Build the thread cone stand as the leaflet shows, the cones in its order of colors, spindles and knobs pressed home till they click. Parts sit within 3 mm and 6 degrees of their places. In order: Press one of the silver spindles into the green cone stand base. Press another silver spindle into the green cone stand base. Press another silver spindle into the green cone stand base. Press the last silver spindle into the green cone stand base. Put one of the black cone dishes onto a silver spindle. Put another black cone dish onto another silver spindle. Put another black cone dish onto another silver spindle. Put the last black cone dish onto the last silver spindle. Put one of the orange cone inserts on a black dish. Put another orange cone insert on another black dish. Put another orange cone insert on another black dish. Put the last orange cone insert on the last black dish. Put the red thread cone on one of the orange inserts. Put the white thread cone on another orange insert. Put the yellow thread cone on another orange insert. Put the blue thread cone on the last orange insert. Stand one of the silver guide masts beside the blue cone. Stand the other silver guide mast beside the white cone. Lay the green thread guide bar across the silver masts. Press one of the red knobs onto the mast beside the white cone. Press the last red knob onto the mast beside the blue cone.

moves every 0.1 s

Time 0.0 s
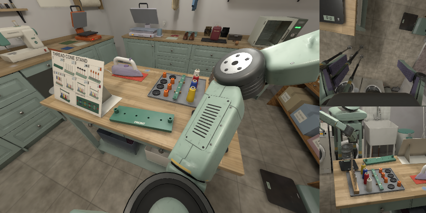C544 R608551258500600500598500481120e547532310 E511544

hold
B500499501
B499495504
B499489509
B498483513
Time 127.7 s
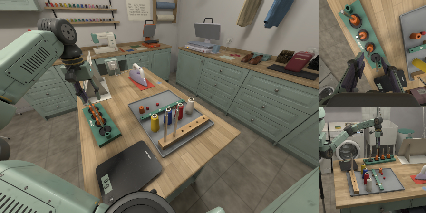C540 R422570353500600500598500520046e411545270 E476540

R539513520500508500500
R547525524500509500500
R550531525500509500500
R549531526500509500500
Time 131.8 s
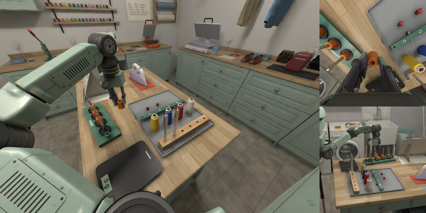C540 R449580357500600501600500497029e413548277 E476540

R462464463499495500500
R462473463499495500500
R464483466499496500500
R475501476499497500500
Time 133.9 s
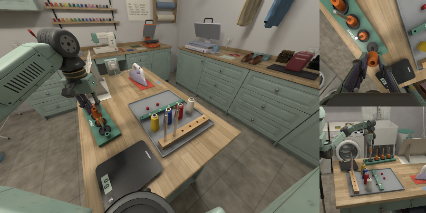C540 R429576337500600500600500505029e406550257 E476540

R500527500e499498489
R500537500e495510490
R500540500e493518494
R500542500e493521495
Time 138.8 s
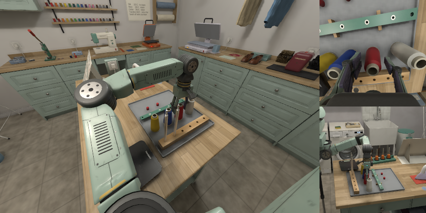C540 R527600364499600500592501539062e450550320 E476540

R500517500
hold
hold
R500500500
R500500500500500499460
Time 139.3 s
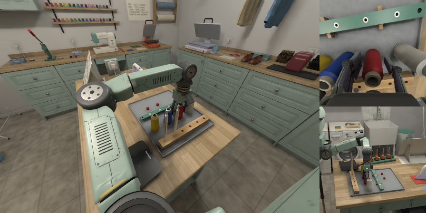C540 R527605364500600500592500539062e449552320 E476540

R500500500500500499460
R500500500500500500460
R500500500500500500460
R500500500500500500460
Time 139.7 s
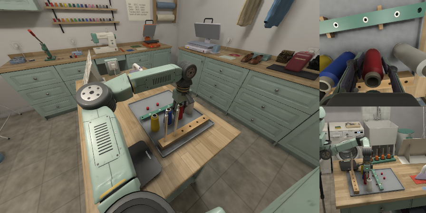C540 R527605364500600500592500539045e449552320 E476540

R500500500500500500460
R500500500500500500490
R500500500500500500490
R500500500500500500490
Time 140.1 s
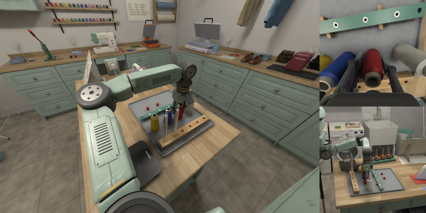C540 R528605364500600500592500539044e449552320 E476540

hold
hold
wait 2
R500483500
R499465501
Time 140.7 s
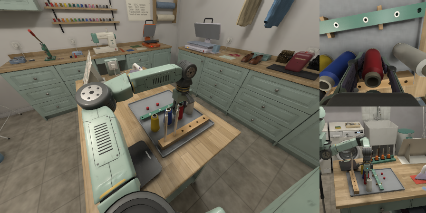C540 R527603363500600500592500539044e449551320 E476540

R497447502
R491440505
R478448512500501501500
R464461517500502501500
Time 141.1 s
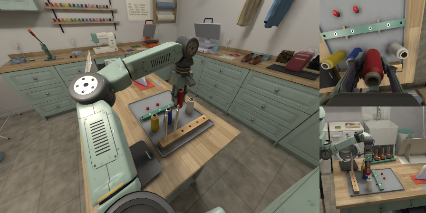C540 R523580366500600500592500539044e451542317 E476540

R449476513500502500500
R439484504500503500500
R433488495500503500500
R433489488500503501500
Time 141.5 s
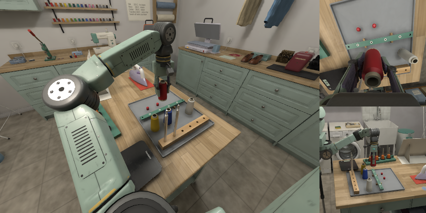C540 R500572369501600500594499535044e439542308 E476540

R435491485500503501500
R435491485499503501500
R432491484499503500500
R434491485499503500500e474500464
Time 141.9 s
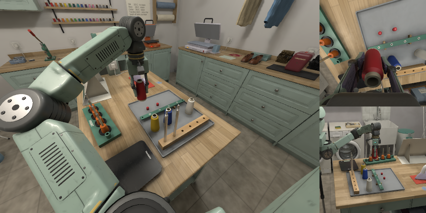C540 R473568363501600500595499531044e425544295 E476540

R434491484500503501500e479490459
R435490485500503501500e484490462
R434490484500503501500
R435491485
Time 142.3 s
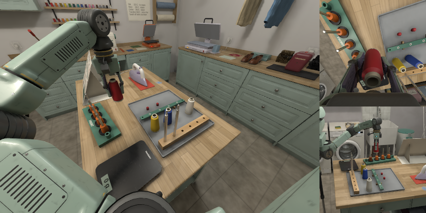C540 R445564357501600500596499527044e417542280 E476540

R436494485499502501500e489502477
R438497486500503500500e492499478
R452507489
R469514493500501501500
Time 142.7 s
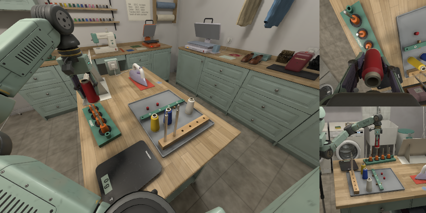C540 R421563351501600501597499524044e412543271 E476540

R486512497
hold
hold
hold
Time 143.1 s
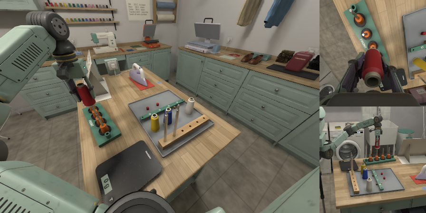C540 R417566350500600500597500523044e411545269 E476540

R500514501
R501529501
R500539500e491515491
R500541500e493509488
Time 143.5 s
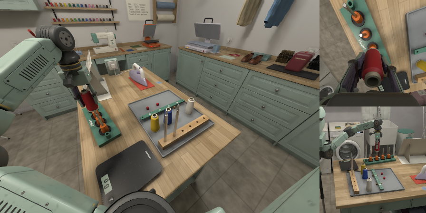C540 R417577351500600500597500523044e409549267 E476540

R500541500e494508489
R500541500
R500535500
R500528499
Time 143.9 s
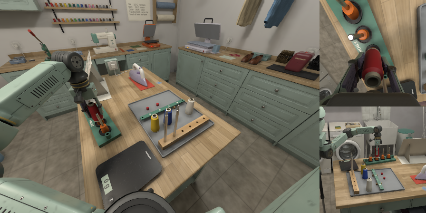C540 R417593351500600500597500523044e406555264 E476540

R501515500
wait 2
R500499500
hold
R500500500
R500501500
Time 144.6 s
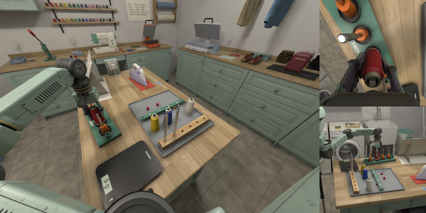C540 R417597351500600500597500523044e405557263 E476540

R500503499
R499503499
R499503500
R500504500
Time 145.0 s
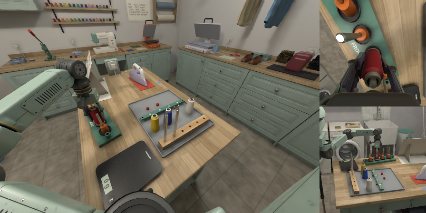C540 R417599350500600500597500523044e405557263 E476540

R500504500
R500503500
hold
hold
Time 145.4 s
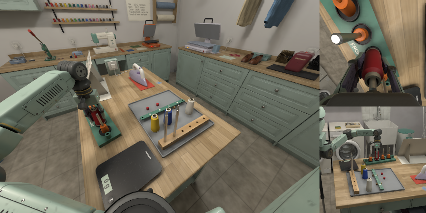C540 R417600351500600500597500523044e405558263 E476540

R500500500
hold
R500500500500500500513
hold
hold
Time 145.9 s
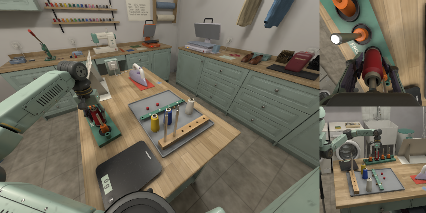C540 R417600351500600500597500523055e405558263 E476540

hold
hold
hold
R500484500500500500506
R500466500
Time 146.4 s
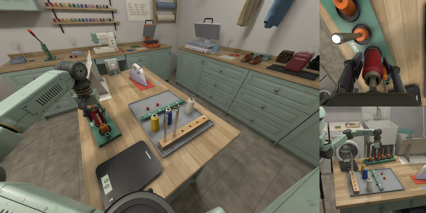C540 R417598350500600500597500523057e405557263 E476540

R500448500
R502440500
R509438502500501500500
R520445504
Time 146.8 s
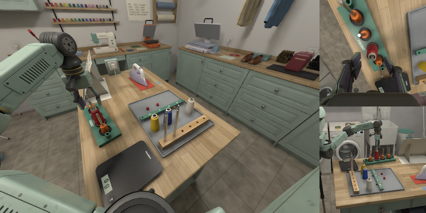C540 R418575351500600500597500523063e410546266 E476540

R537463509500502500500
R552482512499502500500
R562497513499503500500e514489521
R565505514e514491522
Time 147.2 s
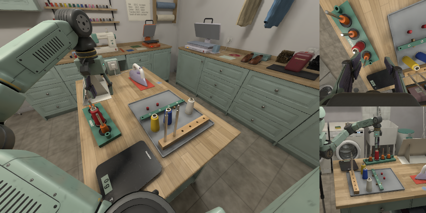C540 R438565355500600500598500520063e416539274 E476540

R564509514500502500500e514494524
R566509514500503499500
R566509514500503499500
R564509513500503499500
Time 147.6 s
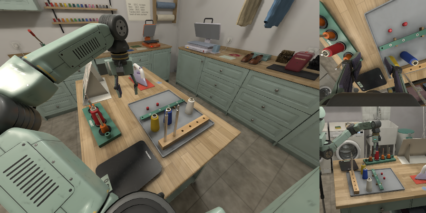C540 R465568360500600499599500517063e423536286 E476540

R564509514
R564508514501502500500
R566508514501503500500e530507540
R566508514e533509540
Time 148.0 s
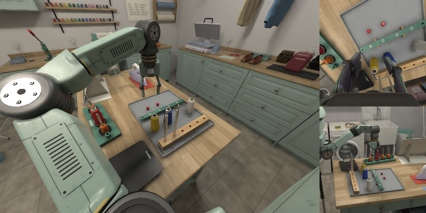C540 R491572365499600500599501513063e435536301 E476540

R565509514500502499500
R565509514500503499500
R565509514501503499500
R564509514501503500500
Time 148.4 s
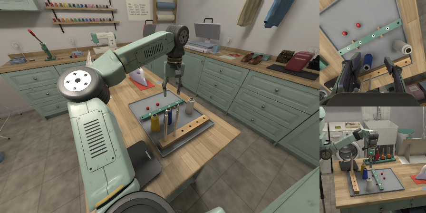C540 R515575370500600499600501510063e452538315 E476540

R563510514
R561512513501502499500
R547517510501502499500
R530519507
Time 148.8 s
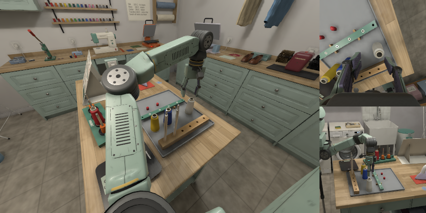C540 R543580375499600500600501506063e472541324 E476540

R513514504
hold
hold
hold
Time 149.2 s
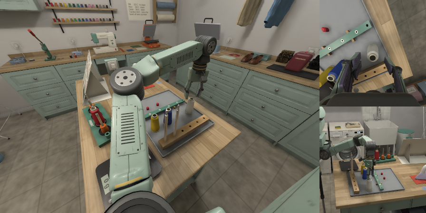C540 R546584376500600500600500506063e474543326 E476540

hold
hold
R500513500
R500527500
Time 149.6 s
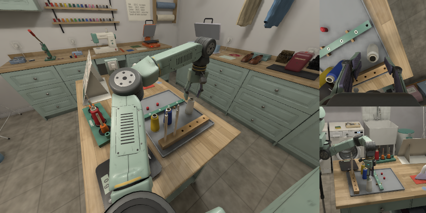C540 R546587376500600500600500506063e474543326 E476540

R500538500
R500537500e493513504
R500534499e493512503
R500528500e495511503
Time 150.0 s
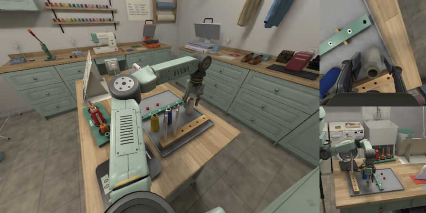C540 R546602376500600500600500506063e471549327 E476540

R500518500e497508502
hold
hold
hold
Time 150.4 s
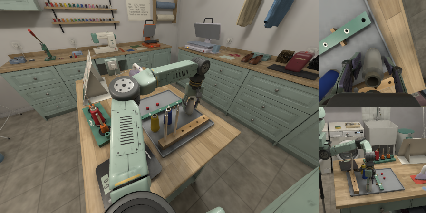C540 R546605376500600500600500506063e470551328 E476540

R500500500500501500460
R500500500500501500460
R500500500500500500460
R500500500500500500460
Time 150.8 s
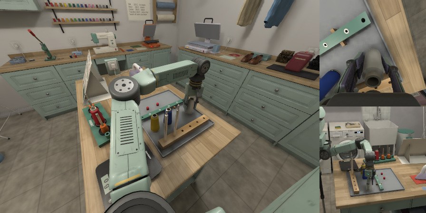C540 R546605376500600500600500506045e470551328 E476540

R500500500500500500460
R500500500500500500490
R500500500500500500490
R500500500500500500490
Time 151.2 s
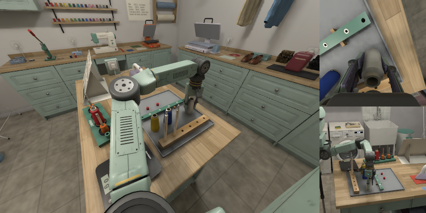C540 R546605376500600500600500505043e470551328 E476540

hold
hold
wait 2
R493486499
R484473498
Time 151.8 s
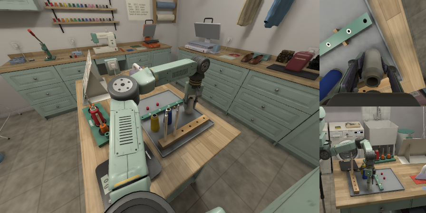C540 R544601376500600500600500505043e469550327 E476540

R466466495
R450470493
R440472492
R439474492
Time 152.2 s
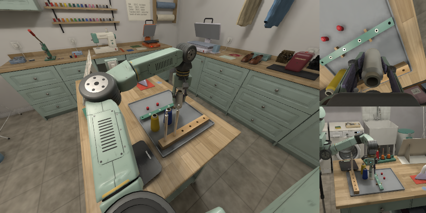C540 R524589373500600501600500505043e455544320 E476540

R440474491
R438474491
R438474491
R438475490e470491469
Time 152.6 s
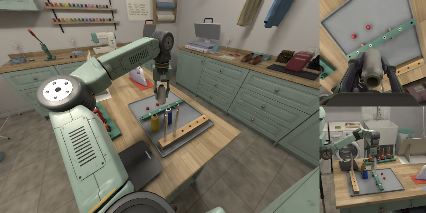C540 R499578370500600501600499505043e440541309 E476540

R438477486
R439480481
R440484474
R441487470
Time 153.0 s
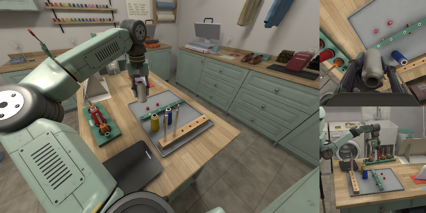C540 R474570362500600501600500505043e426540294 E476540

R441488468
R441488468
R442488468e479503458
R443489468e482503459
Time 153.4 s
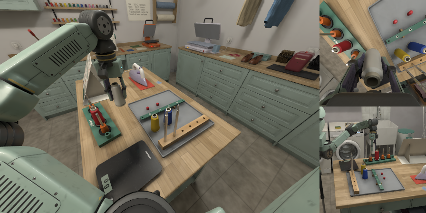C540 R450565349500600501600500505043e415542276 E476540

R443490468e485504461
R446494471e488505464
R458504478e490508471
R474512486
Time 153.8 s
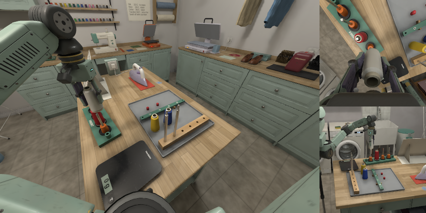C540 R430565338501600501600499505043e409544261 E476540

R489511494
R496505498
hold
hold
R501513501e499502496
